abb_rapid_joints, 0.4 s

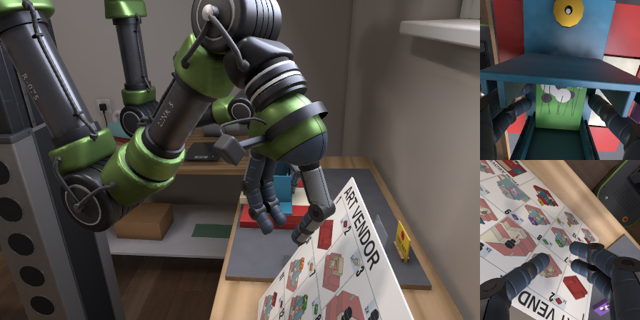R joints 16 13 129 -17 -104 -164, 482 -369 276, 0 0 -100, -75 67 0, 23, tips 0 -21 145, 12 19 146, -12 19 146. L joints -20 -8 115 -13 -69 -161, 459 108 76, 0 0 -100, 100 -3 0, 64, tips 0 41 145, 12 -40 147, -12 -40 147. Torso joints 730. Base. Camera 481 -717 506, -13 91 -39, 99 12 -5
T_ROB_R: MoveAbsJ [16.1,12.8,128.9,-16.7,-104.1,-163.9], vmax, fine, tool0;
T_ROB_R: g_MoveTo 22.9;
T_ROB_R: Set_thumb [0.0,-20.7,145.4];
T_ROB_R: Set_index [11.5,19.2,146.5];
T_ROB_R: Set_middle [-11.5,19.4,146.5];
T_ROB_L: MoveAbsJ [-19.9,-7.6,114.6,-12.6,-69.2,-161.1], vmax, fine, tool0;
T_ROB_L: g_MoveTo 64.1;
T_ROB_L: Set_thumb [0.0,41.3,145.1];
T_ROB_L: Set_index [11.5,-39.7,146.5];
T_ROB_L: Set_middle [-11.5,-40.1,146.7];
Set_torso [730.2];
Set_base [0.0,0.0,0.0];

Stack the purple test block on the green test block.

T_ROB_R: g_MoveTo 23.0;
T_ROB_R: Set_thumb [0.0,-20.6,145.5];
T_ROB_R: Set_index [11.5,19.6,146.6];
T_ROB_R: Set_middle [-11.5,19.6,146.6];
T_ROB_L: MoveAbsJ [-19.9,-7.3,116.2,-12.5,-71.0,-161.5], vmax, fine, tool0;
T_ROB_L: g_MoveTo 65.9;
T_ROB_L: Set_thumb [0.0,41.7,145.1];
T_ROB_L: Set_index [11.5,-40.5,146.5];
T_ROB_L: Set_middle [-11.5,-41.1,146.7];
Set_base [-0.1,-0.2,0.0];
